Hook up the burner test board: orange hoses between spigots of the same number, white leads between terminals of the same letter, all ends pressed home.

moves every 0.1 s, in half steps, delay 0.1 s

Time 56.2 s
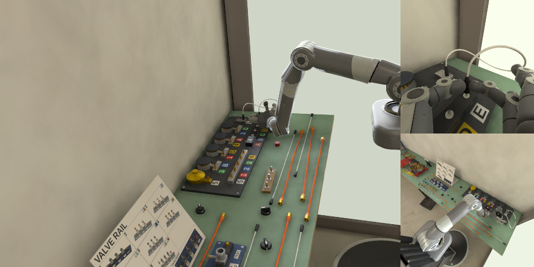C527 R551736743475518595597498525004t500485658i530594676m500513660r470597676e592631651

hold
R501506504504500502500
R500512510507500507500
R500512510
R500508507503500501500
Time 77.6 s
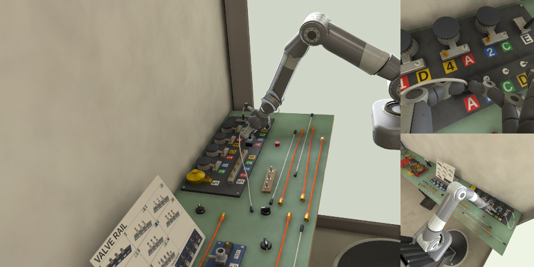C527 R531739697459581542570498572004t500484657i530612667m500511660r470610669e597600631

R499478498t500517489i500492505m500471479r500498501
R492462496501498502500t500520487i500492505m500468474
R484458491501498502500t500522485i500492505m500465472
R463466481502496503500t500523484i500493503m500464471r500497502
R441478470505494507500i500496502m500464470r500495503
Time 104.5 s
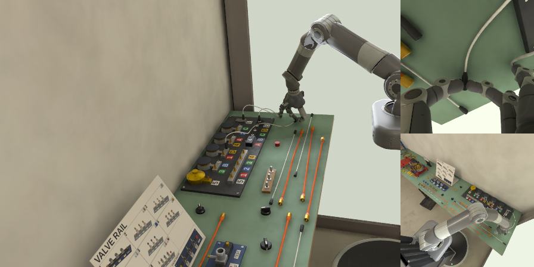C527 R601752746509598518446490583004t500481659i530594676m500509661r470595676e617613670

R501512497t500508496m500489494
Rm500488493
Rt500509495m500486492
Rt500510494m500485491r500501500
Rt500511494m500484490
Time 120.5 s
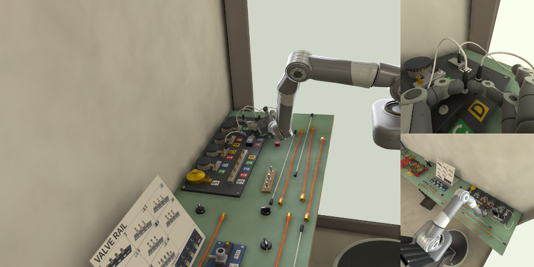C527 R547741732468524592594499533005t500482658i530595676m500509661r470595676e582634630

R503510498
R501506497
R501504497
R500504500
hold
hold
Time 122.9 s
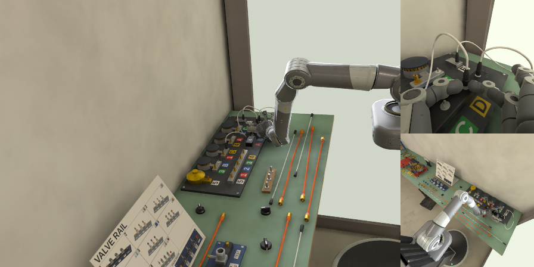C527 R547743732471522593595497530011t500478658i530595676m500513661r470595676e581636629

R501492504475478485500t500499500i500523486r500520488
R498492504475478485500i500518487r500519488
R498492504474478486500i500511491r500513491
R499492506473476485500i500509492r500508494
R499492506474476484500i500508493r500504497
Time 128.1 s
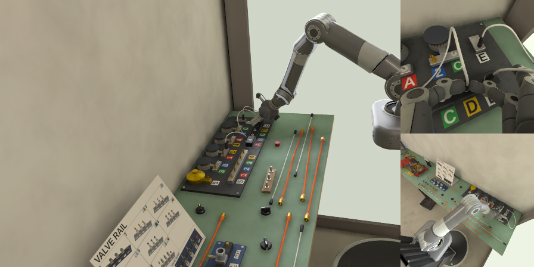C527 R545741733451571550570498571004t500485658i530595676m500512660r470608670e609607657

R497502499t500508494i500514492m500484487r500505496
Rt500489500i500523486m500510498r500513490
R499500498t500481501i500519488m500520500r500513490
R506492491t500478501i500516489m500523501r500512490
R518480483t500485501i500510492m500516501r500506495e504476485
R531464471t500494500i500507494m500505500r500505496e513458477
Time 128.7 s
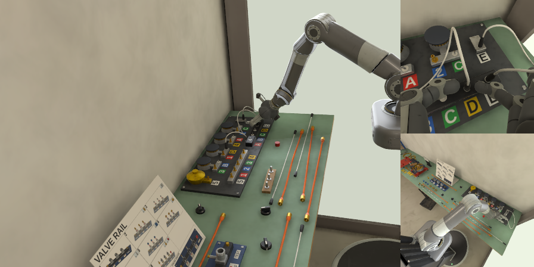C527 R546740732451571550570498571040t500468658i530619661m500531660r470618663e609604656

R541458460501498497500e519446470
R547456459507492488500r500505496
R548460460513486479500r500504496
R542472469517480469500
R534482479519476460500r500503497
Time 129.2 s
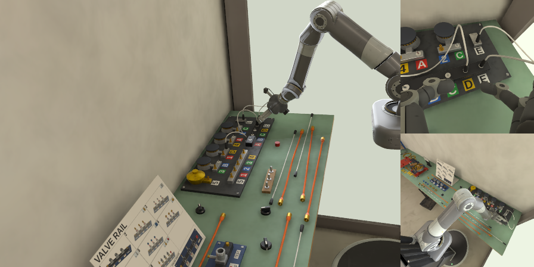C527 R558729722455573551563485576045t500465658i530624657m500533660r470622659e610591643

R530486484518474456500r500505496
R529488485518472456500
R528492488515470458500r500503497
R528494488512470458500
R528494491510470457500
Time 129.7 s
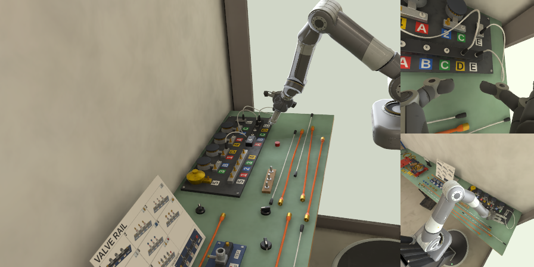C527 R567725718470579554528453584045t500465658i530624657m500533660r470625656e604589627

R527496489508468458500
R528496491506464459500
R529498493503464462500
R526498492500464464500
R528500491497462463500
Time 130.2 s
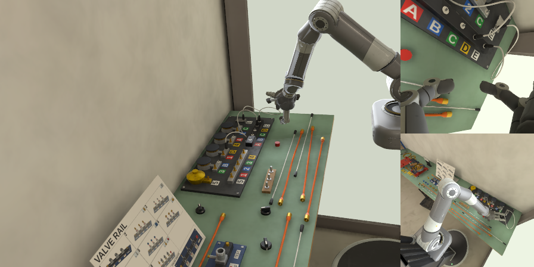C527 R575725715484584551480446582045t500465658i530624657m500533660r470625656e606586625

R529500490494462466500
R529502493492460467500
R529504493490458471500
R530506491488458472500
R530508491486458473500
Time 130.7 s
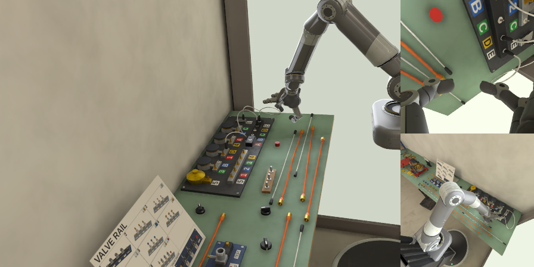C527 R583725712493591541435465567045t500465658i530624657m500533660r470625656e619580638

R529514490485458474500
R526520492484462480500
R523522494484466484500
R519522496489472488500
R514518495492480491500
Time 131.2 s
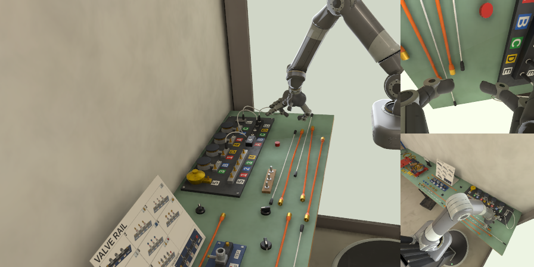C527 R591730710500596528409488540045t500465658i530624657m500533660r470625656e630582652

R507510495495490496500
hold
R502500499
Re508502504
hold
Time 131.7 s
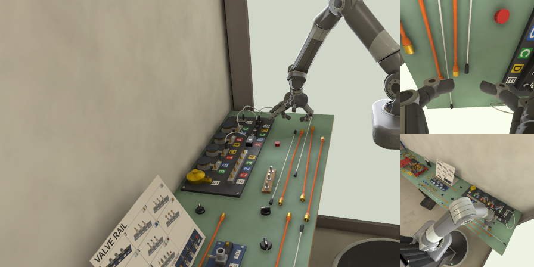C527 R592732709501597526406492534045t500465658i530624657m500533660r470625656e632583655

hold
R494526499501500502500t500502500m500496501
R488554496501500504500t500510500m500489501
R486566497501500504500t500507500m500489500
R487564499503500505500m500494500
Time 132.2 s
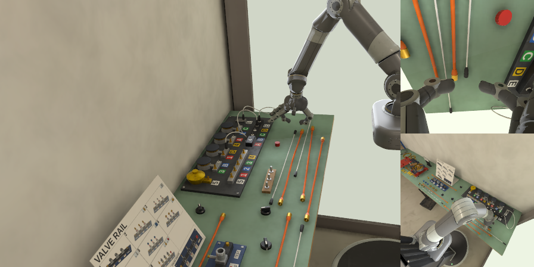C527 R590740709499597526407490535035t500469658i530624657m500527661r470625656e626589657

R492556503t500503500m500497500
R496544508501500502500
R500532510t500503500
R502524506t500499499m500499499r500499501
R499514503t500504498i500497502m500491496r500497503
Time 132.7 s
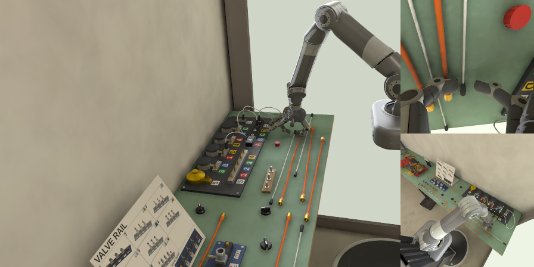C527 R589753710498596526407488535025t500474658i530624657m500522660r470625656e618597659

R501510504t500503500i500501500m500499500r500500501
R507510503499500498500t500505499i500498502m500493497r500497502
R514508503499500496500t500501502i500502499m500504502r500501499
R518506512499500496500r500502498
R515504521498500497500i500501499r500503497
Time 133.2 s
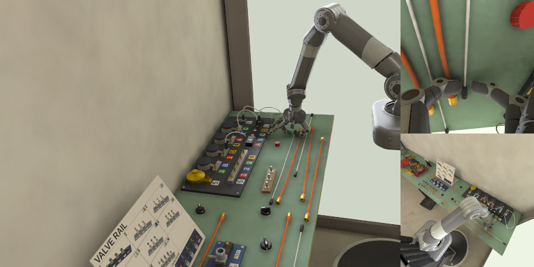C527 R590754711500597526407491535016t500479656i530624658m500518659r470621661e619598660

R512504528t500496503r500504496
R510506529t500496503
R507506517t500496503r500503497
Rt500496503
hold
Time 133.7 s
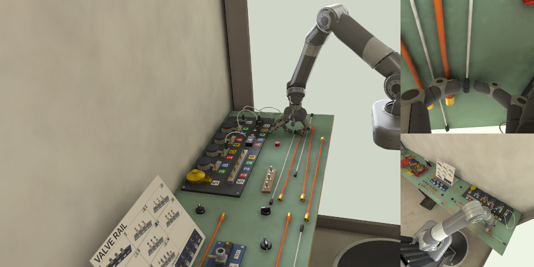C527 R592754716502597525407493535020t500477657i530624657m500521660r470621661e622600664

Rt500496503r500503497
Rt500503502m500496500r500505496
R503506505t500505501m500495500
R503508505t500505500m500495500
Rt500504500m500495500
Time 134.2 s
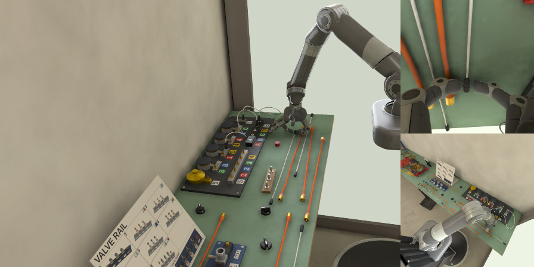C527 R593754716502597525407493535014t500480658i530624657m500518660r470622660e622600664

Rt500503501m500495500
Rt500502501m500495500
Rt500498501m500495500
Rm500495500
Rt500500501m500499499
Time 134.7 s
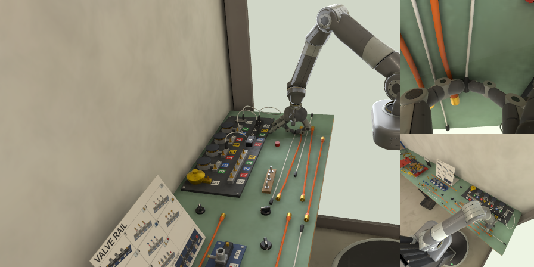C527 R593754716502597525407493535006t500482657i530624657m500511660r470623659e622600664

Rt500503499i500498502m500496497r500500499
Rt500506498i500493506m500493495r500497503
R499504503t500507498m500490495r500493506
R501490502i500492506r500492506
R500476500500500500500i500492506r500492506
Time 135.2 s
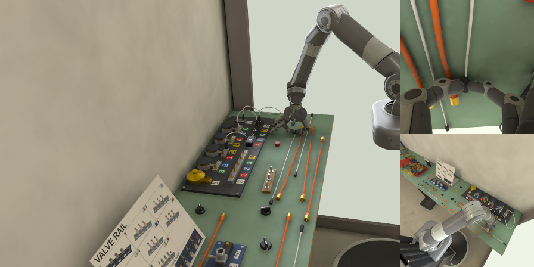C527 R593754716502597525407493535005t500482657i530619662m500511660r470618663e623599664

R493470493t500507497i500492506r500493505
R484470484500496500500i500492505r500493505
R483482482499484503500i500492505r500494504
R485494486496472505500i500492505m500489494r500496502
R488500486496468505500i500492505r500499500
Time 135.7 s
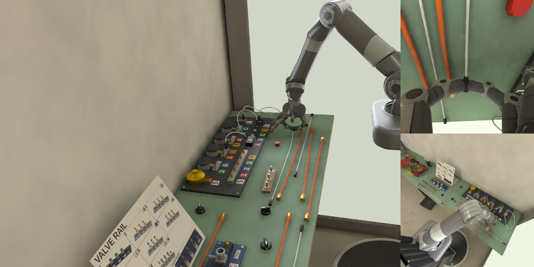C527 R590747713499597525404492527005t500483658i530607670m500511661r470607671e627594663

R487500487496466505500i500492504r500498501
R484502484496466505500i500495502r500495502
R485502486495466506500
R488502486493466505500i500496501r500495502
R489504488495468503500r500494503
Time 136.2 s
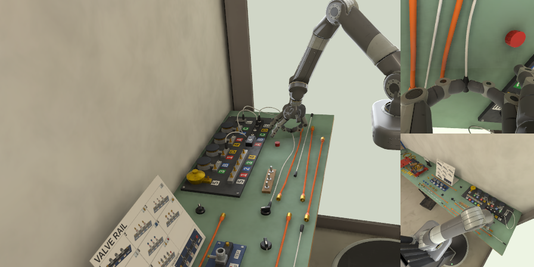C527 R586748709487598518401488495005t500483658i530598675m500511661r470600674e636595670

R485516486498482504500
R484528487499494503500
R490528492
R499520498
R503508501
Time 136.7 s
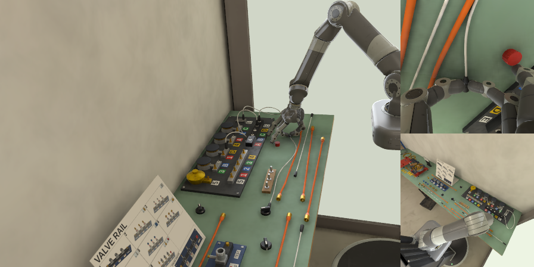C527 R582753706483598515402486483005t500483658i530594676m500511661r470595676e635599672

hold
hold
R500502500t500505497m500492495
Rt500502499m500497498
Rt500499500i500499500m500501500
Rt500497500i500499500m500502500
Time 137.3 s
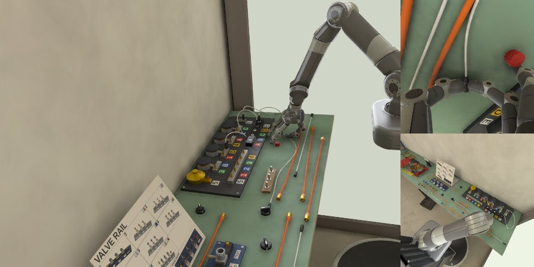C527 R583754706483597515402486483005t500483658i530595675m500511661r470595676e635599672

Rt500496500i500500501m500504500
Rt500495500i500500501m500505500
Rt500489500i500513494m500513499r500514492
Rt500483501i500517490m500519500r500517491
Rt500487501i500521487m500516500r500517490
